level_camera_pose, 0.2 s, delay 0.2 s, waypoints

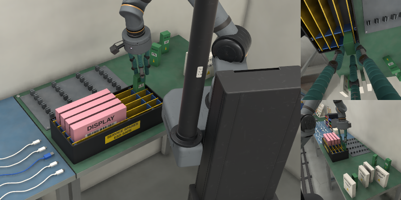R 29 1042 1398, 15 98 11, -91 9 40, 30. Base. Camera 1187, 4 64 77, 100 -6 0
R507761599515598511409509540030 B500500500

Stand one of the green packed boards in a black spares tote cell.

R507771600514598511408509539019
